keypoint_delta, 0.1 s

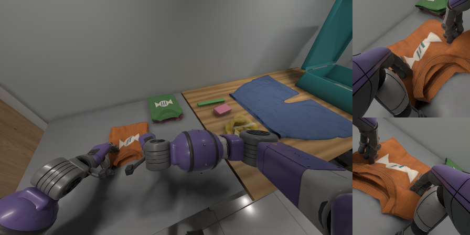R -128 480 243, -11 99 6, -43 -11 90, 80, tips 15 0 125, 21 95 125, 4 95 125, -13 95 121. L -259 482 202, 7 100 6, 17 5 -98, 80, tips 15 0 125, 21 -94 126, 4 -95 125, -12 -94 122. Base. Head -11 47. Camera 1283, 0 73 68, 100 0 0

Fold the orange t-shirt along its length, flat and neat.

R500500500498500504502501496t500500500i500500500m500499500r500500500 L500500500499500504501501495t500500500i500501500m500501500r500501500 B491499500 E501500
